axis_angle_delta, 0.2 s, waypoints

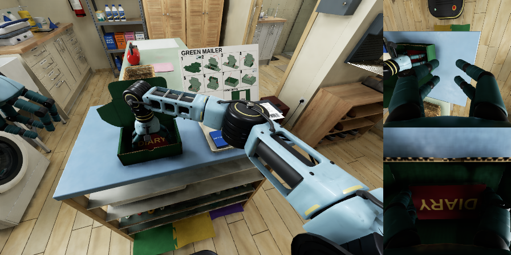R 535 38 901, 0 0 -100, -1 100 0, 112, tips 18 -71 128, 19 72 128, -19 72 127, -19 -71 128. L 485 276 1100, -1 -27 -96, 0 96 -27, 29, tips 19 23 131, 19 -22 131, -19 -23 131, -19 22 131. Base. Camera 134 -19 1349, 69 -18 -70, -25 -97 0

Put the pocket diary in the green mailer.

right position: 0.0 0.0 -0.8; rotation: 0.76 -0.63 -0.17 0.1; thumb: 0.0 1.5 0.5; index: 0.0 -2.8 0.8; middle: 0.0 -2.1 0.7; ring: 0.0 2.3 0.7
left position: 0.0 0.0 0.0; gripper: 3.0; index: 0.0 0.0 0.0; middle: 0.0 0.0 0.0; ring: 0.0 0.0 0.0
base: 0.0 0.0 0.0
